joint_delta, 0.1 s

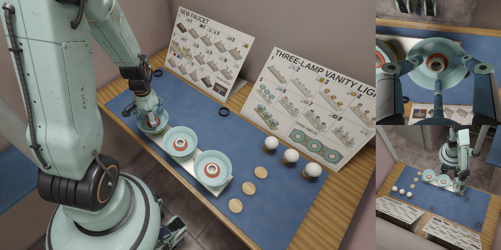R joints -32 16 136 -9 22 -25, 266 177 112, -1 0 -100, 42 91 -1, 69, tips 0 -42 147, 37 21 147, -37 21 147. Torso joints 291. Base. Camera 41 -279 743, 39 42 -82, 69 -72 -4

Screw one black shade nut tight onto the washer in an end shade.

R493471483513545492492t500502500i498499500m502499500 B500500500
